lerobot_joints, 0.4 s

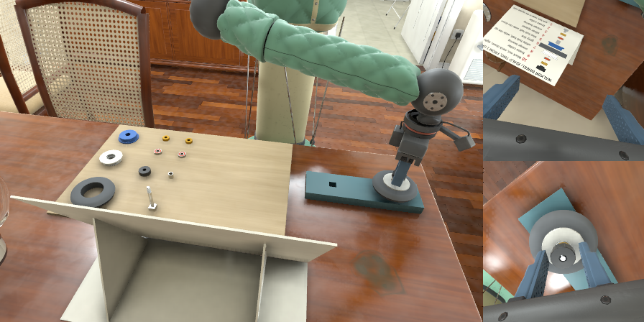R joints 79 4 -93 71 -100 83 4, 832 204 80, 0 -1 -100, 90 -43 0, 41. L joints 93 31 -69 83 87 -86 53, 934 77 512, 30 -33 -90, 5 94 -33, 110. Torso joints 682. Camera 1414 -126 578, -77 -5 -64, -7 100 1
{"right_j1.pos": 78.7, "right_j2.pos": 4.0, "right_j3.pos": -92.7, "right_j4.pos": 71.4, "right_j5.pos": -100.4, "right_j6.pos": 83.1, "right_j7.pos": 3.9, "right_grip.pos": 37, "left_j1.pos": 93.5, "left_j2.pos": 30.7, "left_j3.pos": -69.0, "left_j4.pos": 83.4, "left_j5.pos": 87.5, "left_j6.pos": -86.4, "left_j7.pos": 52.8, "left_grip.pos": 100, "t1.pos": 682.5}

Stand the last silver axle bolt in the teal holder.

{"right_j1.pos": 80.6, "right_j2.pos": 5.0, "right_j3.pos": -93.2, "right_j4.pos": 72.9, "right_j5.pos": -98.7, "right_j6.pos": 83.4, "right_j7.pos": -20.6, "right_grip.pos": 25, "left_j1.pos": 93.5, "left_j2.pos": 30.6, "left_j3.pos": -69.0, "left_j4.pos": 83.5, "left_j5.pos": 87.4, "left_j6.pos": -86.4, "left_j7.pos": 52.8, "left_grip.pos": 100, "t1.pos": 682.5}
